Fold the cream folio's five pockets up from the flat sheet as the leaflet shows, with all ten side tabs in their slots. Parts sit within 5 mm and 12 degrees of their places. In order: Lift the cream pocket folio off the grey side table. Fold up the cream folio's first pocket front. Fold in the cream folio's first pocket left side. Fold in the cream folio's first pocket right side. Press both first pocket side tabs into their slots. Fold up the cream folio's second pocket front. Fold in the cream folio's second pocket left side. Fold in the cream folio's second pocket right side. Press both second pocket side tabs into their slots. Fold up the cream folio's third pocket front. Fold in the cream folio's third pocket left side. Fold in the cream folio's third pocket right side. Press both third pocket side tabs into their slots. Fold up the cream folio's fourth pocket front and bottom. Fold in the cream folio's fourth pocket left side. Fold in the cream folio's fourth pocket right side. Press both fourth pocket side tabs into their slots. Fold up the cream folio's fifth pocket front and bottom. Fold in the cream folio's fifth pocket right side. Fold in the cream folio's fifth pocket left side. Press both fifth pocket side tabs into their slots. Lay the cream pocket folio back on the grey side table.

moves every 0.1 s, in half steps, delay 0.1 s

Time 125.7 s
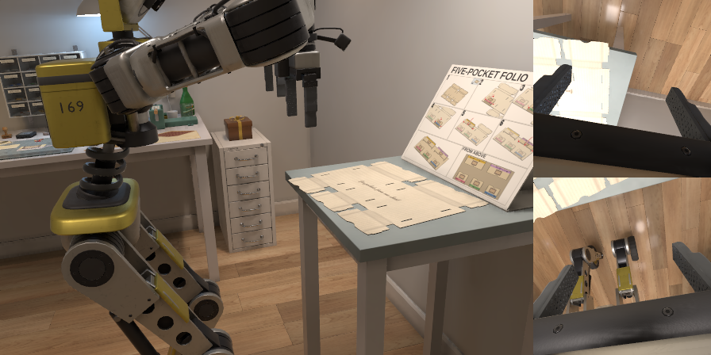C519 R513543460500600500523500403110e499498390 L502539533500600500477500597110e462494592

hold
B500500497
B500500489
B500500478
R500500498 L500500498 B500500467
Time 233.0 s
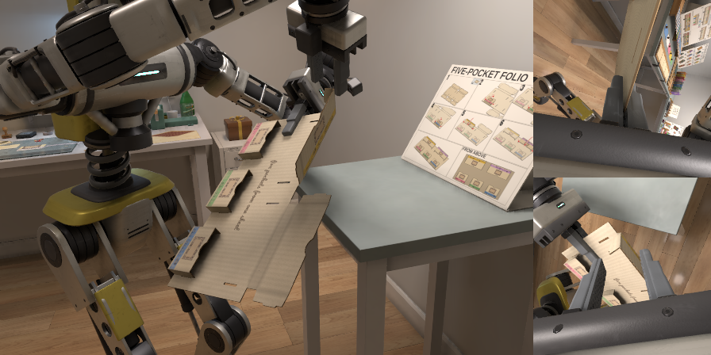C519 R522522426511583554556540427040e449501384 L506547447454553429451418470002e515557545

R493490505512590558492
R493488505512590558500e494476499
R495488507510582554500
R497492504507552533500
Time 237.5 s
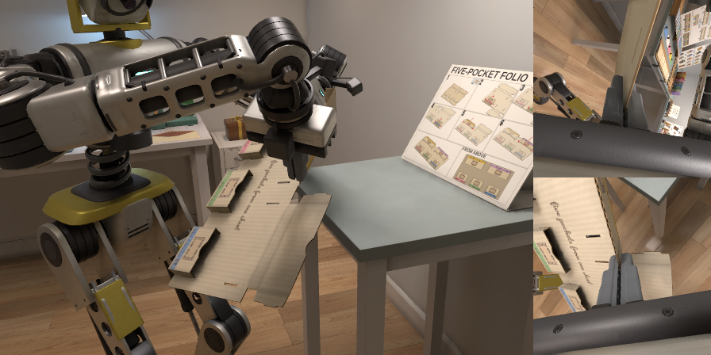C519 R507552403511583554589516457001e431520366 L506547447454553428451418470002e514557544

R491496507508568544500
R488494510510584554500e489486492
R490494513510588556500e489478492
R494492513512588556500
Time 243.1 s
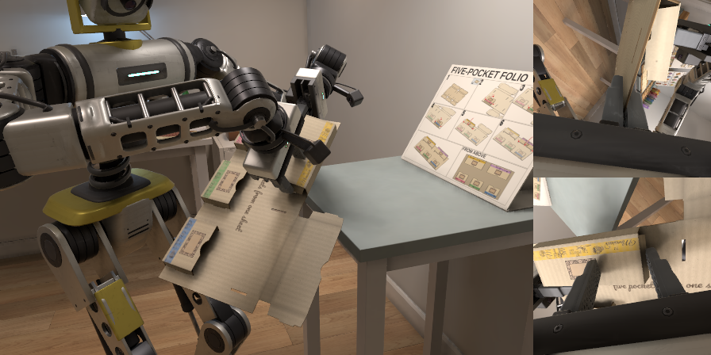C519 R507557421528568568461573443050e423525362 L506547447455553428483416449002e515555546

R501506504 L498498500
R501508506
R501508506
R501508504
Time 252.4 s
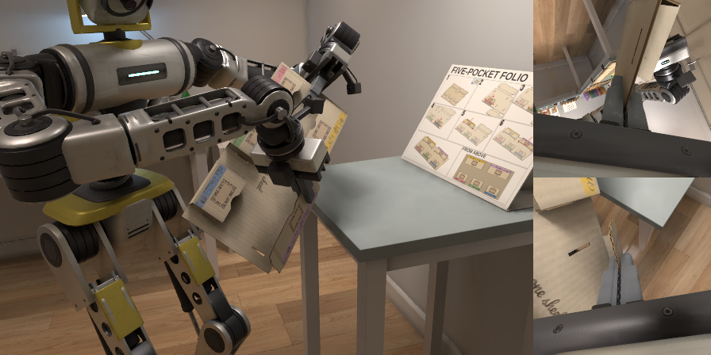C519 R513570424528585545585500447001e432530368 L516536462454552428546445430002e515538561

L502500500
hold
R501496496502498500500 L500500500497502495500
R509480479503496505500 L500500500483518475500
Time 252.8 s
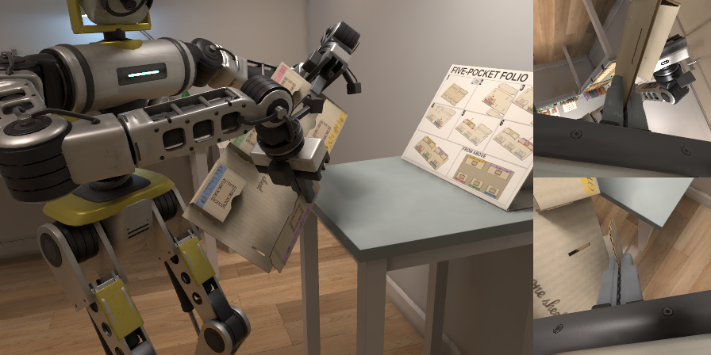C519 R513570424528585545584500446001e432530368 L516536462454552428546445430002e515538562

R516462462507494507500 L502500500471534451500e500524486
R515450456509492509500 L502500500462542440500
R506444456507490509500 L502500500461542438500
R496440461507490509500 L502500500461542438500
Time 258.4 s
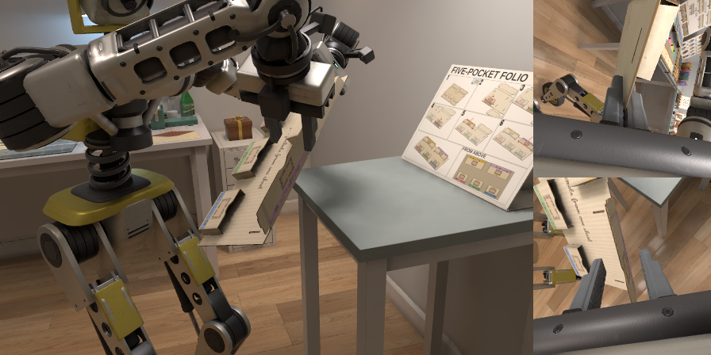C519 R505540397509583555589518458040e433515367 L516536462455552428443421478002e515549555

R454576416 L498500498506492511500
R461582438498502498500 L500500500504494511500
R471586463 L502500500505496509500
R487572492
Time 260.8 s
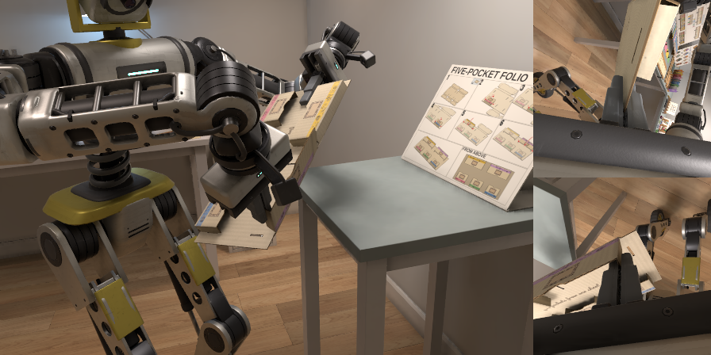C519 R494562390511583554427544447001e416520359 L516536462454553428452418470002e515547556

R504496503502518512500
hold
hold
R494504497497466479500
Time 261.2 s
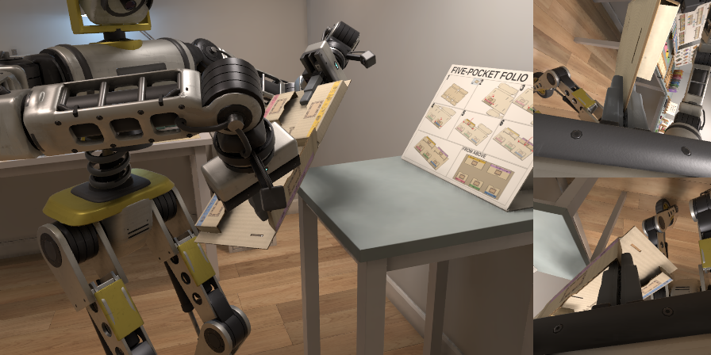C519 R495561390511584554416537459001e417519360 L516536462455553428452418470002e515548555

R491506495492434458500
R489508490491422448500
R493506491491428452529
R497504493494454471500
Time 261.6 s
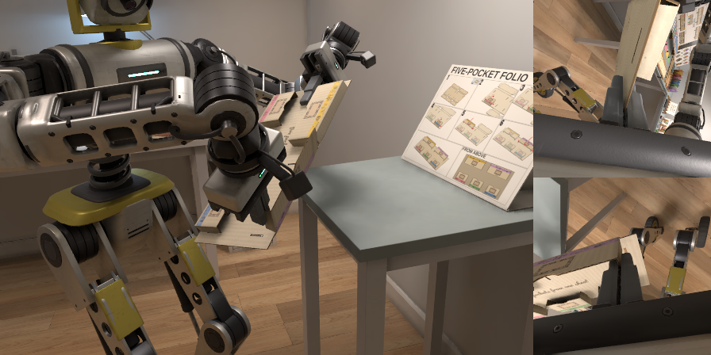C519 R493562389511583554455553428002e415522359 L516536462454553428452418470002e515548555

R498502498497482490500
hold
R499496496e500488498
R497470479
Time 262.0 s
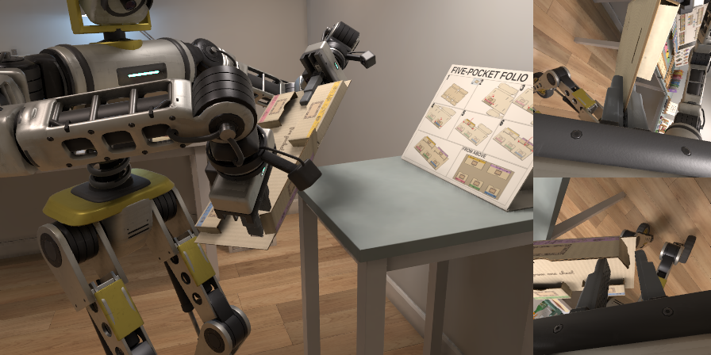C519 R493563388510583554471554421030e415523359 L516536462455553428452418470002e515548555

R495446463501506504500
R497458467505536523500
R499490478509570546500
R502506484512588558500
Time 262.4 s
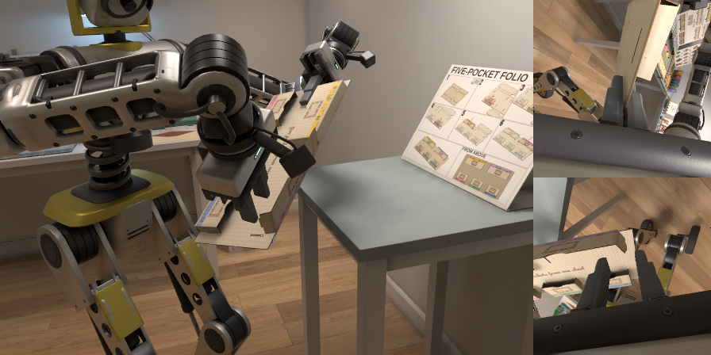C519 R492555382511583554451552430030e415519359 L516536462455553428452418470002e515548555

R504506486511592560497
R504506486509592560500e504484499
R506506487510592558500e504480501 Le495496503
R506506487512590558500e504486503
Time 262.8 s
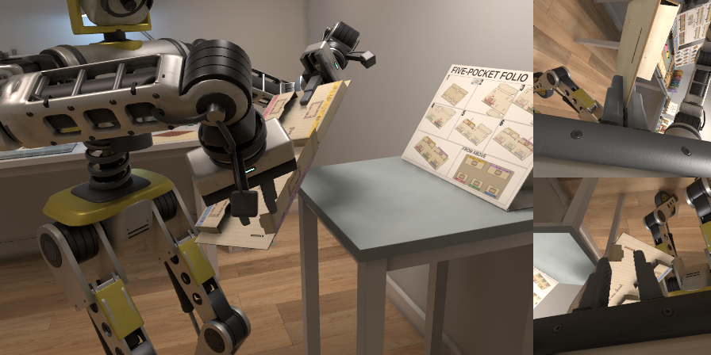C519 R493556379510583554404522484027e416517359 L516536462455553428452418470002e515548555

R503514490512586556497e504490503
R506540513508566544500e504506501
R511562534504544527500e506518501
R513546538502520512500e508516503
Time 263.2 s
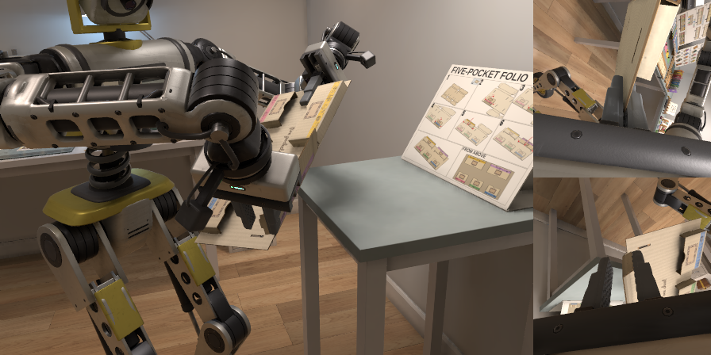C519 R494562380510583554408487538024e417515359 L516536462455553428452418470002e515548555

R512510526501506504500
R511486520
R509484520500500500490
R503486519
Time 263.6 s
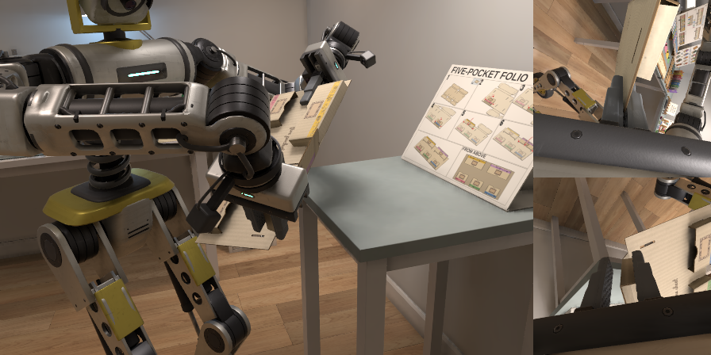C519 R497565386510583554411483543019e419516360 L516536462455553428452418470002e515548555

R497488520
R500490516
R504490515
R506492511
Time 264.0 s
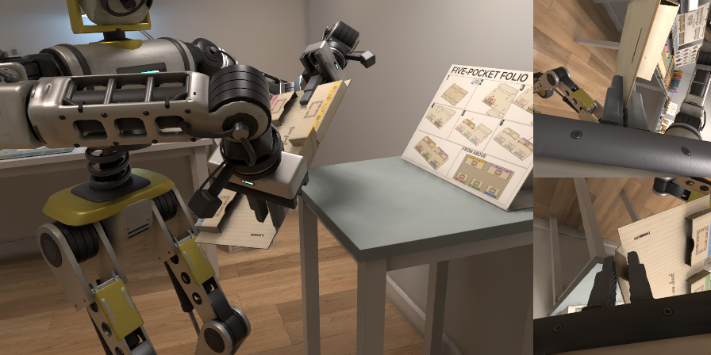C519 R497562389511583554411483543014e419515360 L516536462455553428452418470002e515548555

R505496505500500500493
R506500499
R508502497500500500495
hold
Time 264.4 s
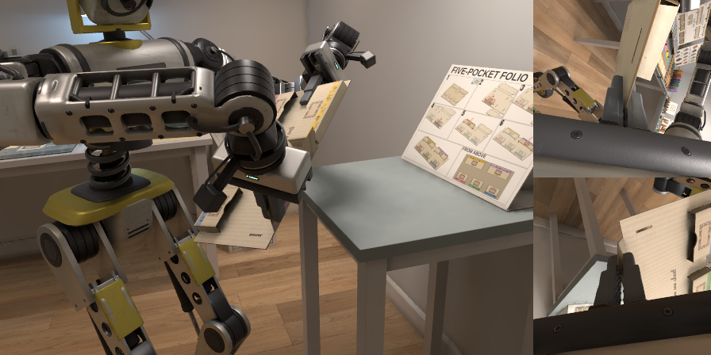C519 R498562390511583554411483543004e420515361 L516536462454553428452418470002e515548555

hold
hold
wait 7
R502500498500500500540
hold
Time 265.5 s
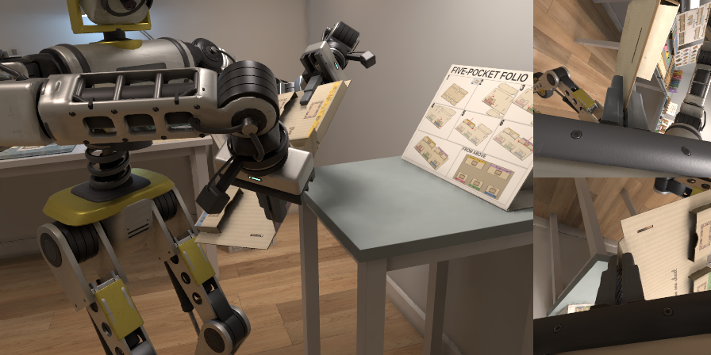C519 R499562390510583554411483543003e421515361 L516536462455553428452418470002e515548555

R500500500
hold
R499494496
R495468479
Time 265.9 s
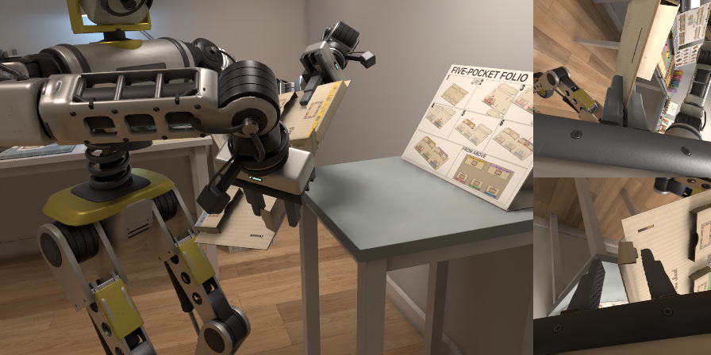C519 R499562389510583554411483543043e421515361 L516536462455553428452418470002e515548555

R493442463501494496500
R490452468496464475500
R488482486491432454497
R486498496490414446500e486508496
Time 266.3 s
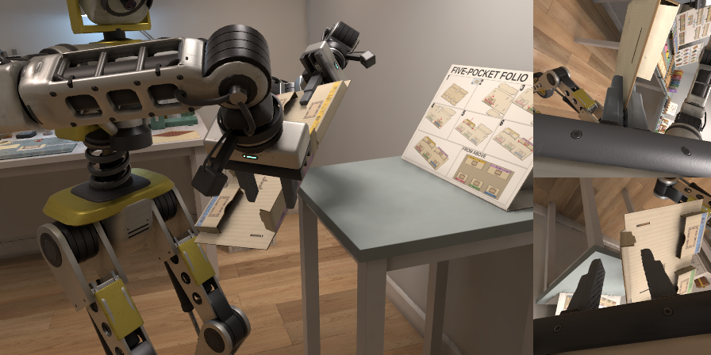C519 R497553384511583554404495527043e420513361 L516536462455553428452418470002e515548555

R487498494490410444496
R487496494488410442500
R486496496488410442492
R486496496488410442500
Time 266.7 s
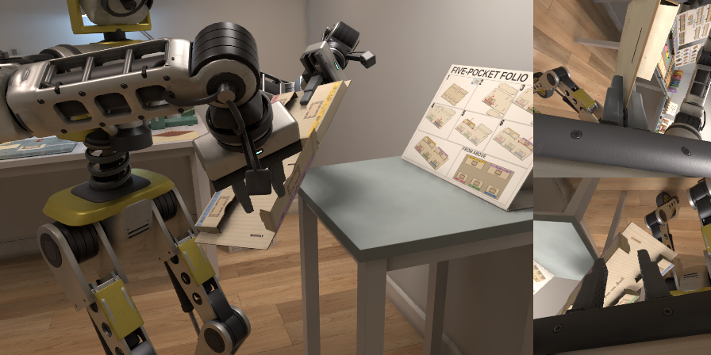C519 R494552383511583554414535463028e417515360 L516536462455553428452418470002e515548555

R489498494490416446500e492508497
R492498497495448465500
R498498500498480488500
R500500500
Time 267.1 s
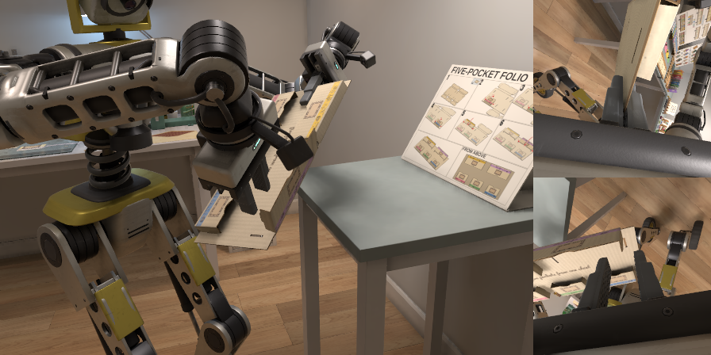C519 R492552382511583554455553428028e415517359 L516536462455553428452418470002e515548555

hold
R499506504
R503530519 L500500500500502500500
R507556533
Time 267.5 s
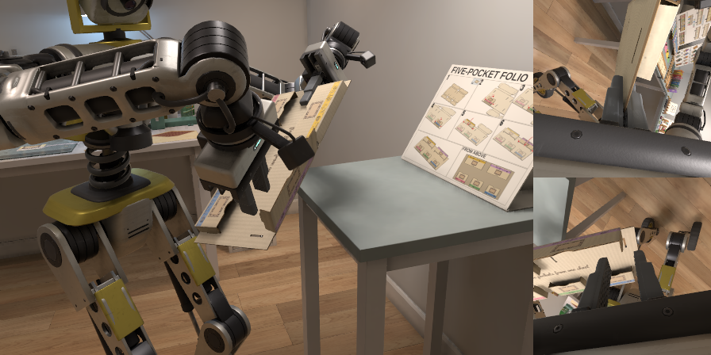C519 R492553383511583554455553428028e415517359 L516536462455553428452418470002e515548555

R505554533
R503536523500502500500 L498500502
R503518510 L498500502
R502506502500500500472
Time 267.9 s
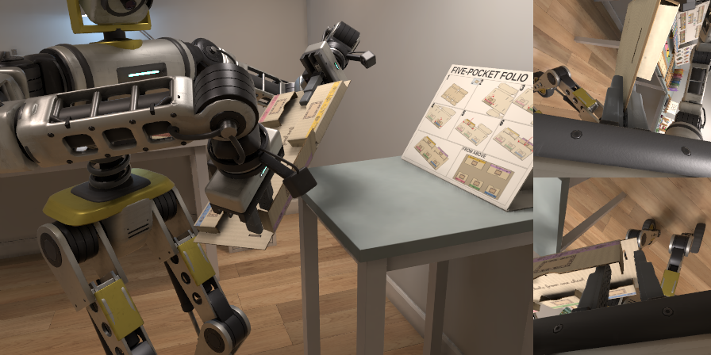C519 R493563388511583554455553428028e416522359 L516536462454553429451418470002e515548555

hold
hold
hold
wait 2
R500500500500500500527
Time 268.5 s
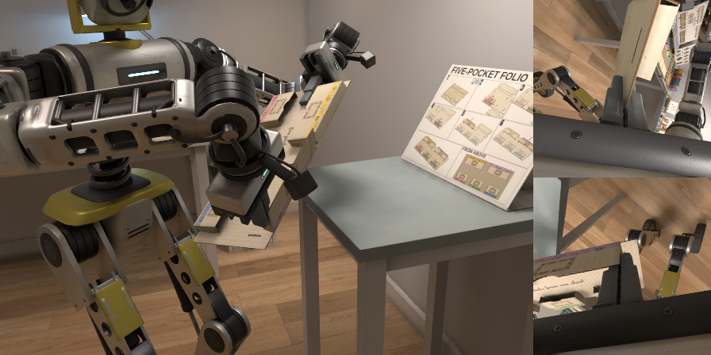C519 R494563388511583554455553428001e416523359 L516536462454553429452418470002e515548555

hold
hold
hold
R498496498
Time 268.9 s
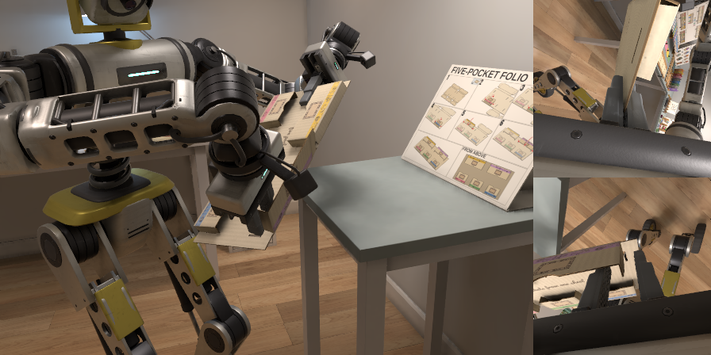C519 R494563388511583554455553428028e416523359 L516536462454553429451418470002e515548555

R495468479
R497440467501506504500
R513436494505532521500e518460503
R533448535508560540503
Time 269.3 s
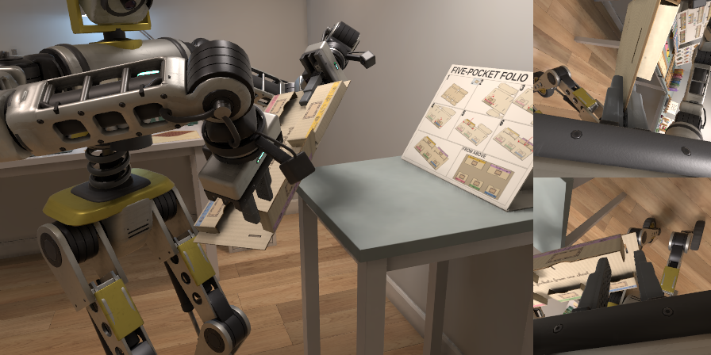C519 R493555384511583554450552431028e416520359 L515536462454553429451418470002e515548555

R545454555509574548500
R546454557509576550500
R546454557509578550500
R546456557509578550504
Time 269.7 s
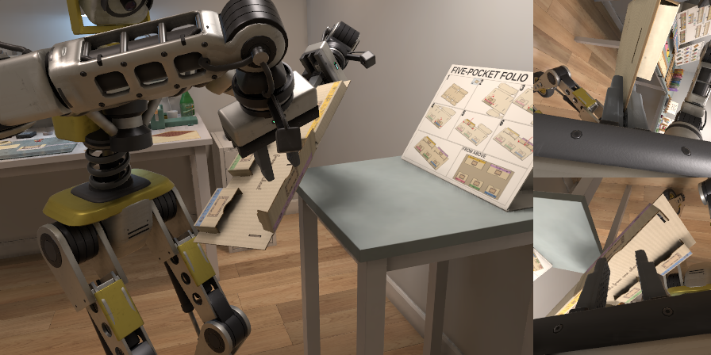C519 R502545395511583554409530472031e424512363 L516536462454553429451418470002e515548555

R546456557511578550500e548456533
R544460557511576550500
R540482560508566544500
R535510562505552533500
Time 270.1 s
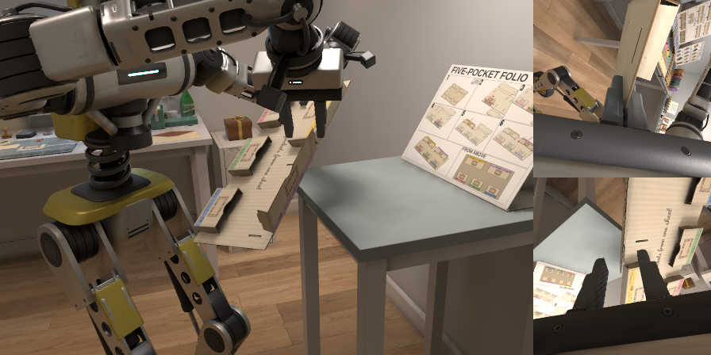C519 R512536407510583554404495527035e434503370 L516536462454553429451418470002e515548555

R523526548503530519500
R510532530
R502522514
R501508506500500498465
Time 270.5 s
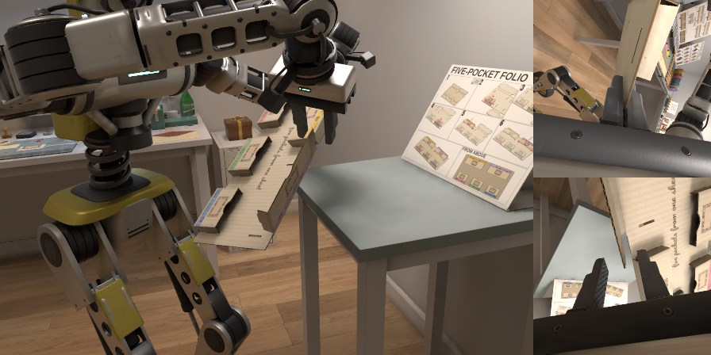C519 R516541416510584554412483543035e440504374 L516536462454553429451418470002e515548555

R500500500
hold
hold
R500500500
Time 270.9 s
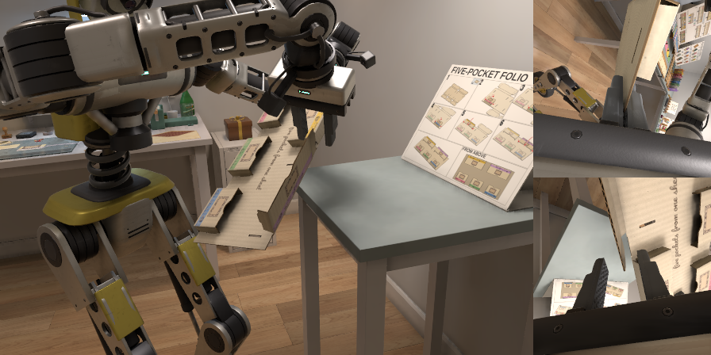C519 R516542417511583554411483543035e440504374 L516536462454553429451418470002e515548555

hold
hold
hold
R500500500501494496500
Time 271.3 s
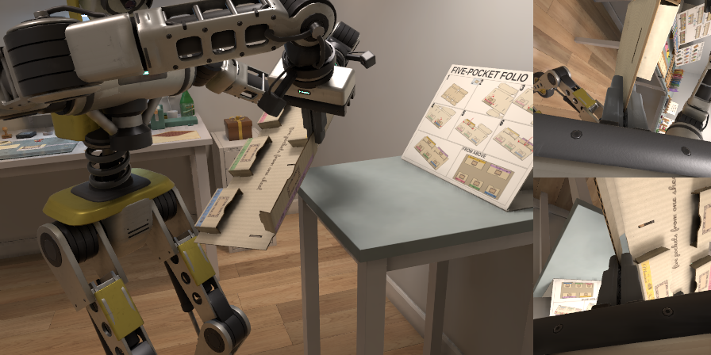C519 R516542417511583554411483543001e440504374 L516536462454553428451418470002e515548555

R494500501495466477500
R488500502492434456500e491508491
R484500502490416446500
R484502500488412442500
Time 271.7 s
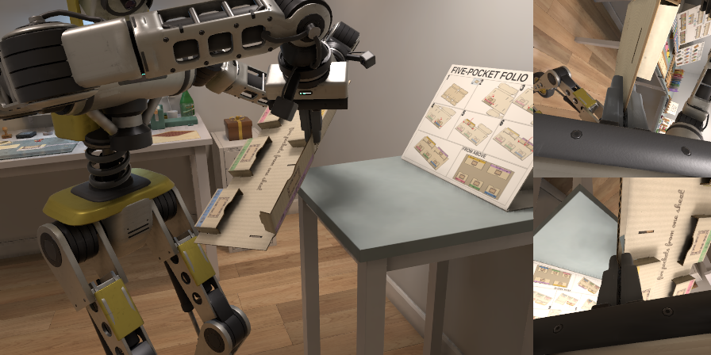C519 R514542417511583555401504513001e439505373 L516536462454553429451418470002e515548555

R484504496488412442500
R485506494488412442500
R487506490488412444500e487518490
R488508488488412444500e493516493
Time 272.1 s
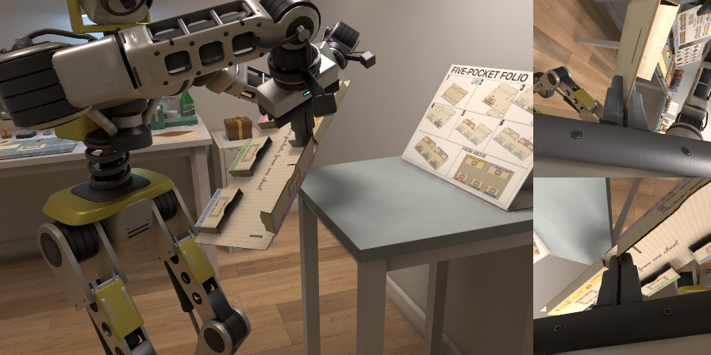C519 R511542417511583554423542451001e437510370 L516536462454553428451418470002e515548555

R492508489490414444500e491516493
R494510487490420446500
R497504492493448465500
hold
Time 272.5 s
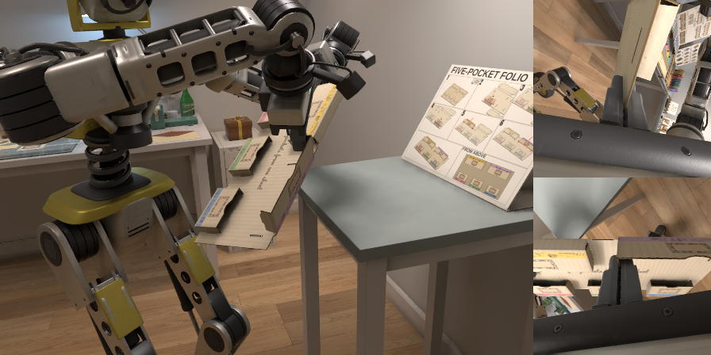C519 R509544414511583555483556419001e435514369 L516536462454553428451418470002e515547555

hold
hold
R501496504503530519500
R505494509507558537500
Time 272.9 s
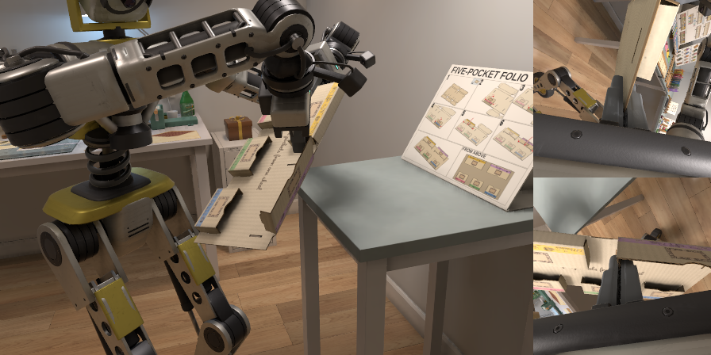C519 R509544414511583555485556418001e435515369 L516536462454553428451418470002e515547555

R506492511508570546500
R507494509508568544529
R503496505506544529500
hold
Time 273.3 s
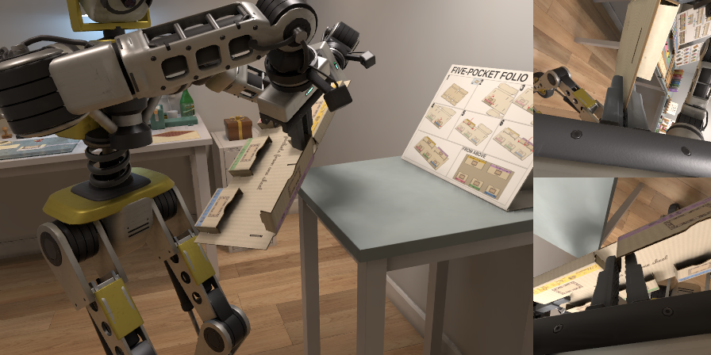C519 R511543416511583554434547441025e436512369 L516536462454553428451418470002e515547556

hold
R500494498
R497470481
R493446463498496500521e492468499 L500500500498502498500
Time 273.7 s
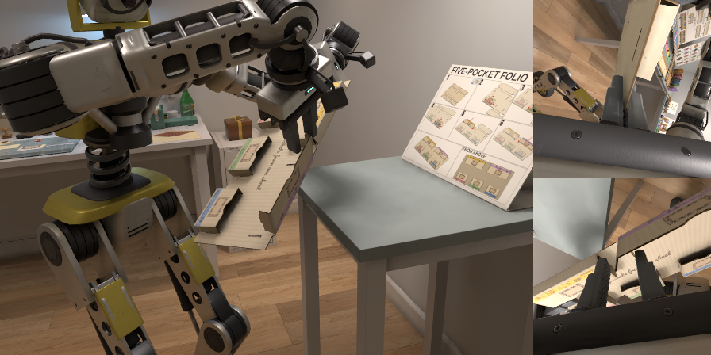C519 R511542416511583554432546443030e436512370 L516536462454553429451418470002e515547555

R491452452486478500500e508458513 L500500500490512484500
R492478454474460500529e526462528 L500500500482520471500
R496504469471456502500 L502500500480522471500
R498520486477462503500 L500500500483518475500
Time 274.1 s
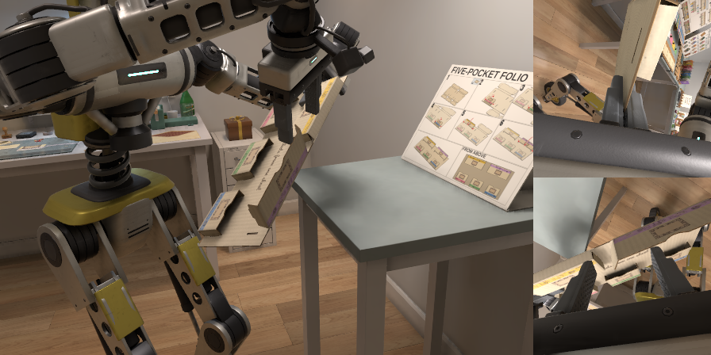C519 R509534406501589545444538426064e438504372 L516536462454553429438423483002e515549554

R502528500488478502500 L500500500490510486500
R504528511
R503518508
R501506504
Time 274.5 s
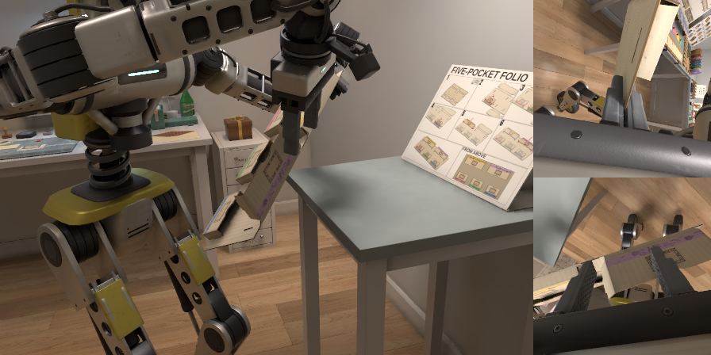C519 R509539407494592538454531417064e443504376 L516536462454552428431428492002e515550553

hold
hold
R489500508500498498500 L500500498500500498500
R480502513498498498500 L500500498502498500500
R482510514498500498500 L498498498507492509500
